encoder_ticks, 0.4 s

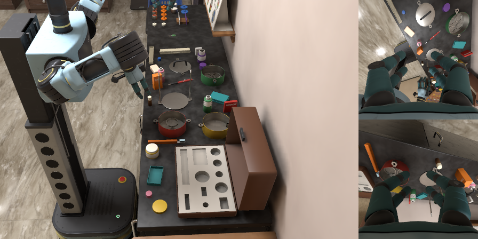R joints 121 9 -112 130 83 -63 17, 318 28 151, 33 9 -94, -26 97 0, 32, tips 19 -24 131, 19 24 131, -19 24 131, -19 -24 131. L joints 149 67 -123 95 -62 111 3, 409 369 375, -3 -7 -100, 91 -42 0, 48, tips 19 32 131, 19 -32 131, -19 -32 131, -19 32 131. Torso joints 713. Base. Camera 433 -1097 1013, 2 74 -68, 100 -3 0
3429,2149,774,3529,2997,1336,2239,32,19,-24,131,19,24,131,-19,24,131,-19,-24,131,3745,2812,653,3133,1339,3307,2079,48,19,32,131,19,-32,131,-19,-32,131,-19,32,131,713,0,0,2048

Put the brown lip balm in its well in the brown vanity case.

3430,2156,772,3536,2994,1338,2240,32,19,-24,131,19,24,131,-19,24,131,-19,-24,131,3746,2807,654,3136,1342,3306,2085,49,19,32,130,19,-33,132,-19,-32,131,-19,33,132,713,5,36,2055
